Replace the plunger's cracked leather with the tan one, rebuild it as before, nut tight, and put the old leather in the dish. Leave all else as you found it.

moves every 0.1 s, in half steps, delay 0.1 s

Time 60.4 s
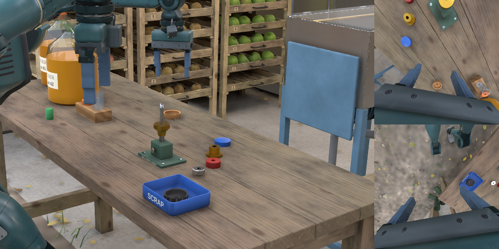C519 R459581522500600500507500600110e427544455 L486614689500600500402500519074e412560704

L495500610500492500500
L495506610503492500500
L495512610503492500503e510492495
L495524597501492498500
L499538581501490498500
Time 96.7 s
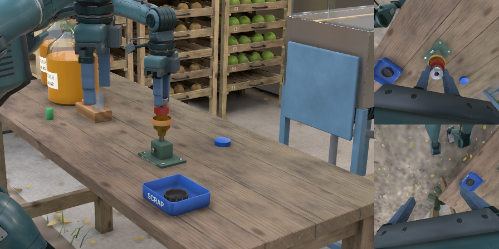C519 R459581521500600500507500600110e427544455 L481622641500600500549500587030e430559696

L500502503501612498500e499498502
L500502503501612498500
L500502503501612498500
L500502503501612498500
L500502503500612497500e496498502
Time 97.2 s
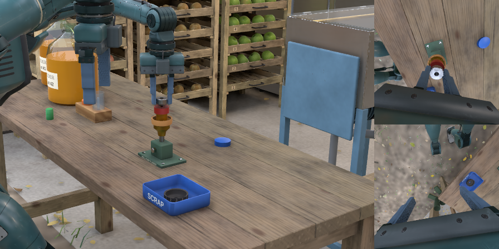C519 R459581521500600500507500600110e427544455 L481622641499600500600501503030e430560696

L500502503500612497500
L500502503500612497500
L500502503500612497500
L502502501500612497500e500500500
L502502501500612497500
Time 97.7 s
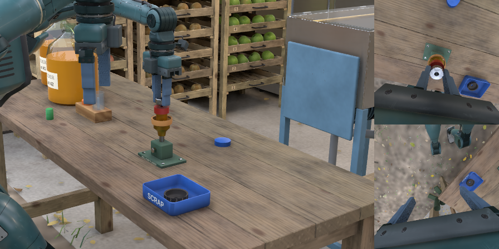C519 R459581521500600500507500600110e427544455 L481622641499600500554501416030e430560696

L502502501500612497500
L502502501500614497500e495498503
L502502501500612497500
L502502501498604499500
L502502501498566499500
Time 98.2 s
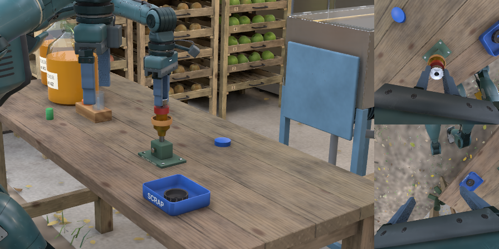C519 R459581521500600500507500600110e427544455 L481622642499600500456500410030e430560696

L502502501498526499500
hold
hold
L500500500500500500500
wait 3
L500500500500500500513
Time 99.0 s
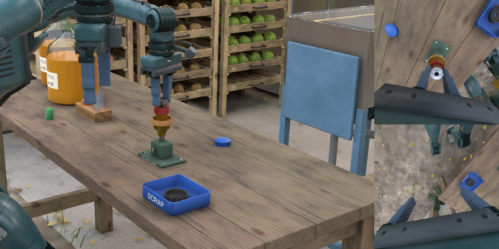C519 R459581521500600500507500600110e427544455 L481622642499600500439500421030e430560696

hold
hold
hold
L500500500500496500500
L502502501498464499500
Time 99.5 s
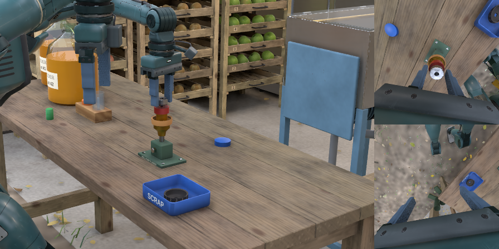C519 R459581521500600500507500600110e427544455 L481622642499600500439500421043e430560696

L502502501498422499500
L500502500500400500500
L500500500500396500500e501496498
L500500500500394500500
L500500500500394500500
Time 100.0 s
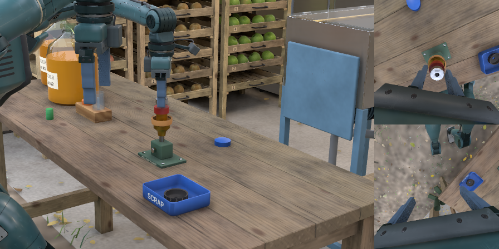C519 R459581521500600500507500600110e427544455 L481622642500600500509500400043e430560696

L500500500499394502500
L500500500500394500500e500498500
L500500500500392500500
L500500500500394500500
L500500500500394500500e500498500
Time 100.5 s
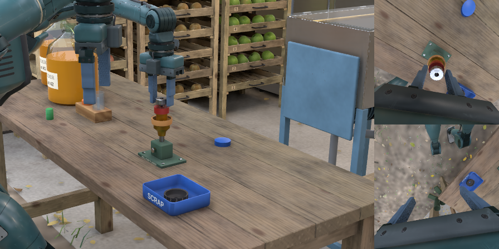C519 R459581521500600500507500600110e427544455 L481622642500600500588500453043e430560696

L500500500500394500500
L500498500498394499500
L500500500497394500500e496496502
L500500500499394502500
L500500500500394500500
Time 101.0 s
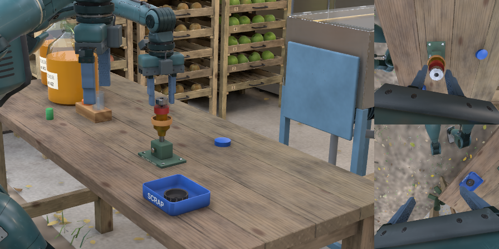C519 R459581522500600500507500600110e427544455 L481622642500600500589500546043e429560696

L500500500500394500500
L500500500499394502500e499494502
L500500500499394502500
L500500500500394500500
L500500500500396500500
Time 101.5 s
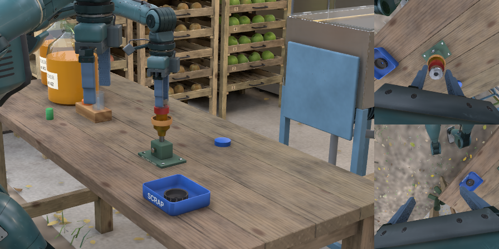C519 R459581521500600500507500600110e427544455 L481622642500600500511500599043e430559696

L500498500500394500500
L500500500500394500500e500496500
L500500500500394500500
L500500500498394499500
L500500500497394500500
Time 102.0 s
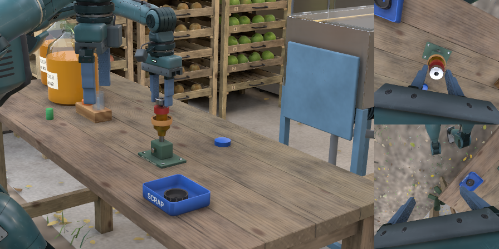C519 R459581521500600500507500600110e427544455 L481622642500600501424500565043e430559696

L500500500499394502500e500496500
L500500500500400500460
L500500500500464500460
L500500500500546500462
L500500500500594500500
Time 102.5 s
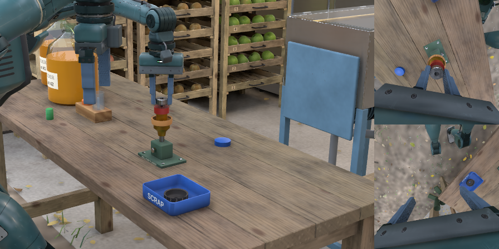C519 R459581521500600500507500600110e427544455 L481622642500600500400500509031e430559696

L500500500500606500500e501498498
L500500500501606498500
L500500500501606498500
L499500502501606498500
L499500502500606500500e501498498
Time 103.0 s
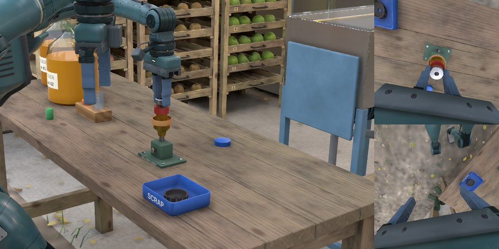C519 R459581521500600500507500600110e427544455 L481622642500600500450500587031e430560696

L499500502500606500500
L499500502501606498500
L499500502501606498500
L499500502500606500500e501498498
L499500502502606501500
